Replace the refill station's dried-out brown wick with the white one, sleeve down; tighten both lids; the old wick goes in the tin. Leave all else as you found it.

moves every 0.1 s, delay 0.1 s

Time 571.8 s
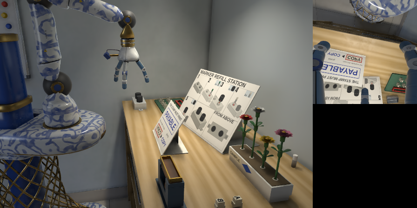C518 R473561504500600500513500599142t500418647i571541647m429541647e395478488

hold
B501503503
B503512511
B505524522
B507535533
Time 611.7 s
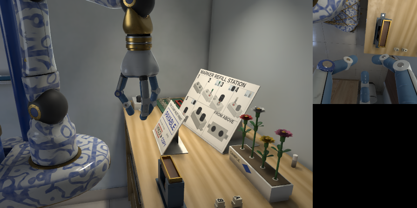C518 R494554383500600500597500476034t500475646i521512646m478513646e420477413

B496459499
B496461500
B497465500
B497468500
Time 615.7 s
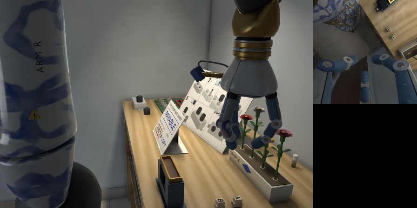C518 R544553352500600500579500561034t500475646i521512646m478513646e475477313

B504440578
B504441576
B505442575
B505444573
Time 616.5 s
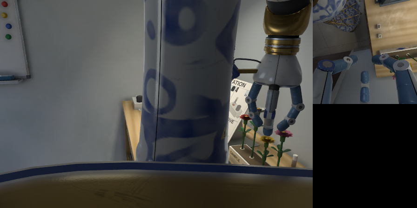C518 R562553367500600500547500588034t500475646i521512646m478513646e512477303

B503455559
B503457556
B502460551
B502463547
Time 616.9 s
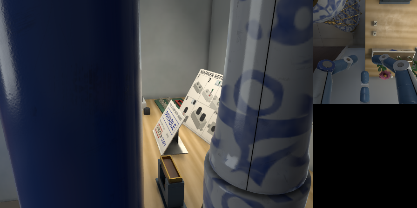C518 R567554377500600500528500596034t500475646i521512646m478513646e534477304

B502467543
B501470539
B501475533
B501479528
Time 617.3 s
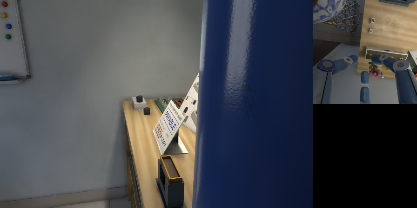C518 R570554383500600500517500599034t500475646i521512646m478513646e543477306

B500482523
B500485518
B500490513
B500495508
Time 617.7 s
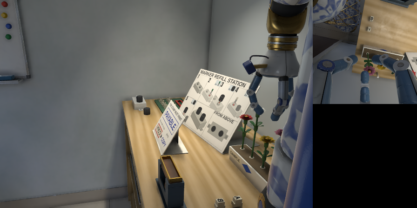C518 R571553387500600500509500600034t500475646i521512646m478513646e550477309

hold
hold
hold
R509500506500497499500t500501500i499500500m501499500
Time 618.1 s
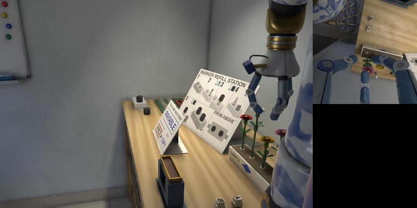C518 R571554387500600500508500600034t500475646i521512646m478513646e551477309

R519500513500493499500t500505499i495497498m506497498
R530500522500490498500t500502500i499500500m501499500
R539499527500487497500t500504499i495497499m505497499
R544500530500485496500t500499500i502501501m498501501
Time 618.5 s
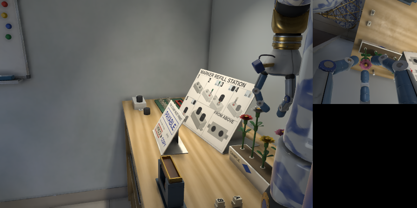C518 R578553393501600500499500600027t500478646i519511645m481511646e553477316

R546500532501484496500
R546501533501484496500t500498501
R545504534500483496500
R542510536500482495500
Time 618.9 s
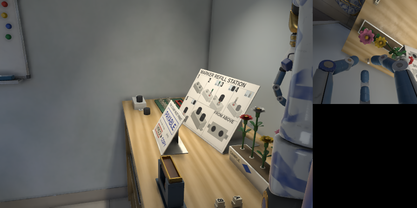C518 R600554408506600501472501596030t500477646i520512646m480512646e562483337

R537517537500482495500
R528527536500483495500
R521537536499483495500
R514544532499484496500
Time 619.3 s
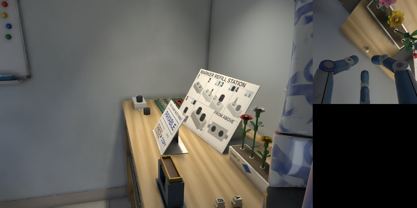C518 R614563424511599502448505585031t500477647i520512646m480512646e570492354

R510548527500487497500
R508551518501492497500
R508554511501496498500
R508552505501498499500
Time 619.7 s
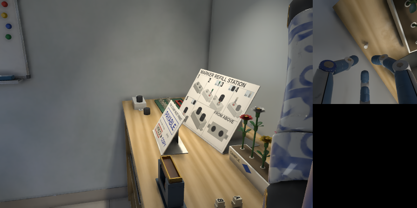C518 R619585434515599502435508576031t500477647i520512646m480512646e574502364

R508547502
R505536501
R503524501
R502513500
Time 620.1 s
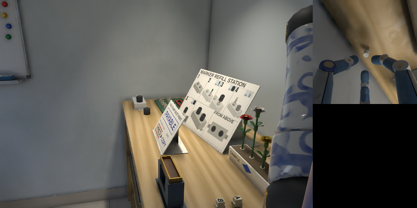C518 R622603436515599503434508575031t500477647i520512646m480512646e577507369

hold
hold
hold
R500510501t500502499i499499499m502499499
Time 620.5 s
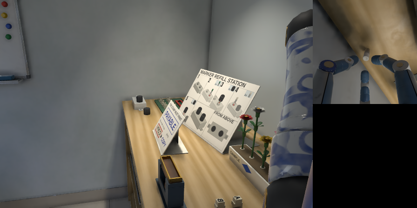C518 R622605436515599503434508575031t500477647i520512646m480512646e578508369

R500520502t500506498i493496497m507496497
R501520502t500502499i498499499m502499499
R502514501t500505498i494496498m507496497
R501508500t500497501i502502502m497502502
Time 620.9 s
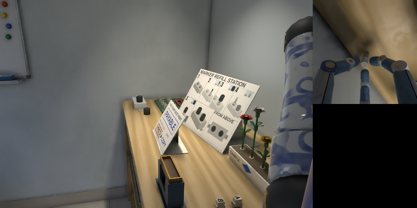C518 R623613436515599503435508575022t500481645i516509644m484509645e579511371

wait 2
Rt500499501i502501501m498501501
Rt500502500i499499500m502499500
Rt500504500i496497500m504497500
Rt500505500
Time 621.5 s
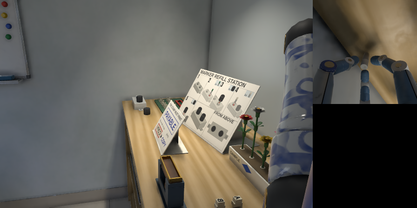C518 R623614436515599503435508575026t500479646i518511646m482511647e579512372

Rt500504500i496498500m504497500
Rt500504500i496498500m504498500
Rt500505500i496498500m505498500
Ri496497500m505498500
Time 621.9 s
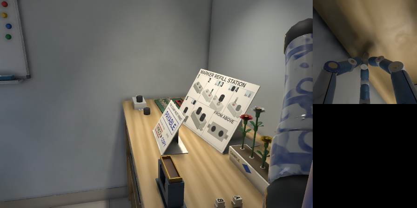C518 R623614436515599503435508575015t500484646i513508647m486508647e579512372

Rt500499500i496497500m501500500
Rt500503498i496498498m505497497
Rt500508496i491495494m511493494
R500498500t500511495i489494493m513493493
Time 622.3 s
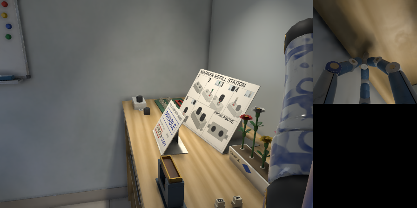C518 R623614436515599503435508575012t500485646i511506647m488507647e579512372

R499489500
R498478499t500509496m511493493
R496464499
R495452499
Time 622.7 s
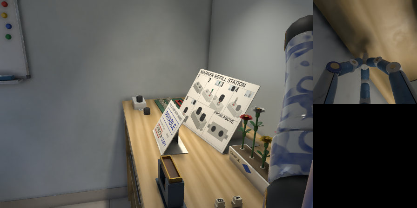C518 R622607436515599503435508575010t500486646i511506646m489507646e577507369

R494445499i489494493m511492493
R493442499t500511495i487493492m513491492
R493440497t500512494i486492491m514490491
R492441495499499500500i485492491m515490490
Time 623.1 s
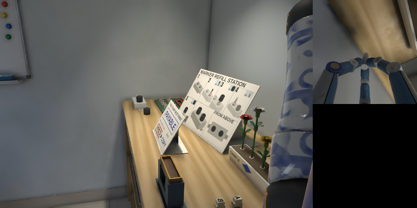C518 R619583436516599504434507575010t500487646i511506646m489507646e573499362

R491444489499498500500
R489448483499497501500
R490459481499496501500
R491470481499496500500
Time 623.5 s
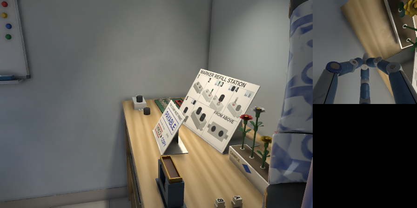C518 R615559430515599504432508572010t500487646i511506646m489507646e569492353

R490477481500495500500
R487479479500493501500
R478480473499489501500t500509496i490495495m510492494
R467481468499483501500i489495494m511492494
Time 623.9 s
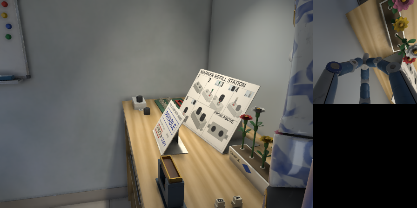C518 R610549421515599506425507565010t500487646i511506646m489507646e564485342

R457488466499478501500t500511495i488494493m512491493
R451496468499474501500t500512494i486492492m514490491
R448502471499472500500i485492491m515489490
R447505471499472500500t500512494
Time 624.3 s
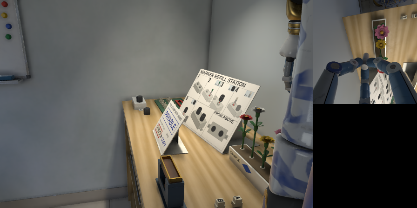C518 R591545407512599510407507536010t500487646i510506646m488507646e555478321

R447507472499472501500i486492491
R448508473499473501500
R446511474499473501500
R446513476499474501500
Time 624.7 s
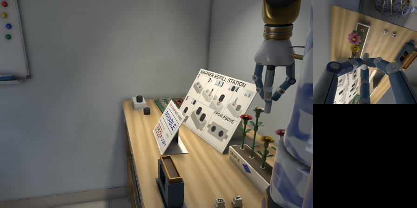C518 R568548394507599514400508495009t500487646i510506646m488506646e548477304

R446515477499474501500
R446517478499475501500
R446517479499476501500e497503482
R447517480499476501500
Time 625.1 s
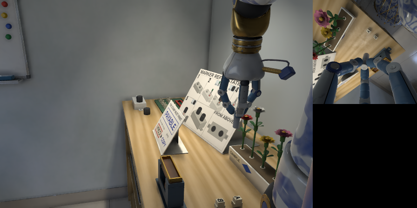C518 R544555384502599515409508458009t500487646i510506646m488506646e547479293

R451517481500477501500
R456515482500480501500
R466511486500485501500
R478507492500490501500
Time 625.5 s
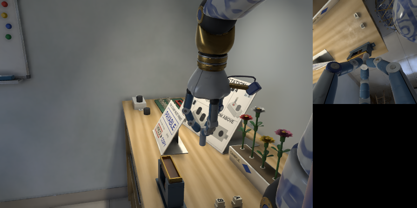C518 R525562375498599515427509433009t500487646i510506646m488506646e548480290

R489504496500494501500
Rt500511494i489493493m513491492
Rt500509496i491495495m510492494
hold
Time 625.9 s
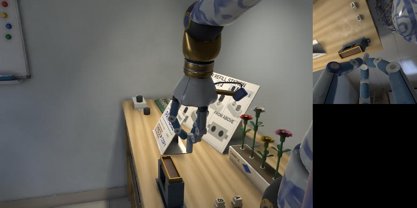C518 R520563374496599515432508427010t500487646i510506646m488506646e548480290

hold
B500501498
B499504494
B499508490
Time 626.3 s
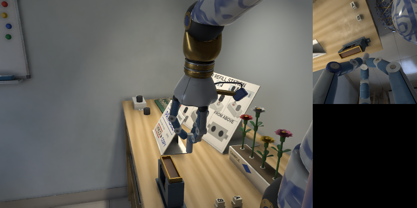C518 R520563374496599515431508428010t500486646i510506646m488506646e548480289

B499511486
B499514481
B498517477
B498520473
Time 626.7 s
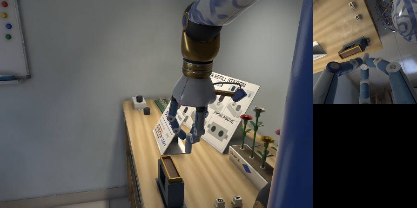C518 R520563373496599515428508431010t500486646i510506646m488506646e542480287

B498523468
B498525465
B498528462
B497532457
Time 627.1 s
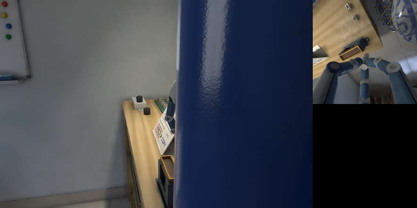C518 R518563372498599516422508439010t500486646i510506646m488506646e531480284

B497534454
B497536451
R500500501 B497538447
B497540445
